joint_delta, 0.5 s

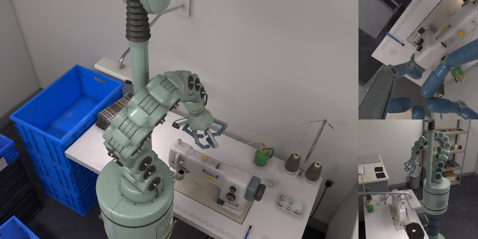R joints -77 -7 13 34 -44 21 27, 170 258 1283, 24 16 -96, 19 96 21, 9, tips 0 0 192, 15 -5 133, 9 13 133, -9 13 133, -15 -5 133. Torso joints 335. Camera 486 -572 2318, -33 61 -71, 86 50 3

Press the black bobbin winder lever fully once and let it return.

R599580464509480390498500t500500500i500500501m500500500r500500500l500500501
